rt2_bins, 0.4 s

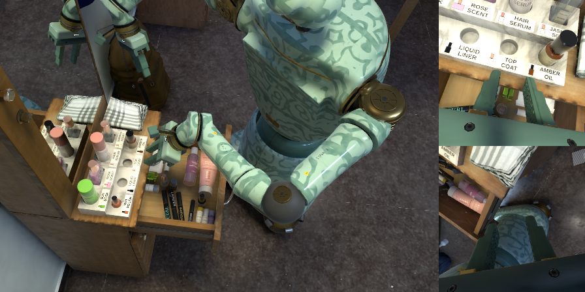R 408 -346 256, 1 41 -91, -7 -91 -41, 36. L 548 -125 187, 48 -44 -76, -69 -72 -2, 31. Base. Camera 801 358 1133, -39 -35 -85, -75 65 8

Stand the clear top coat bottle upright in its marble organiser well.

0 128 128 128 128 128 128 171 101 153 79 165 168 124 184 128 128 128
